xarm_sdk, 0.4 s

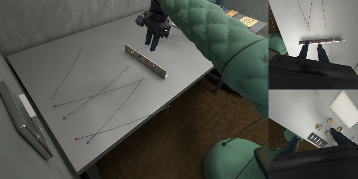R 416 -613 252, 0 0 -100, 0 -100 0, 110. L 787 -272 178, 8 -14 -99, 41 -90 16, 30. Camera 901 302 534, -7 -68 -73, -100 5 5
right.set_servo_cartesian([416.1, -612.6, 252.3, -179.9, 0.2, 0.0])
right.set_gripper_position(850)
left.set_servo_cartesian([786.9, -271.8, 177.8, 171.0, -0.9, 24.4])
left.set_gripper_position(232)

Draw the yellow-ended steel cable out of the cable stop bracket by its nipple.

right.set_servo_cartesian([416.3, -612.7, 252.2, -179.9, 0.1, 0.0])
left.set_servo_cartesian([829.1, -352.7, 135.4, 167.4, -0.5, 32.6])
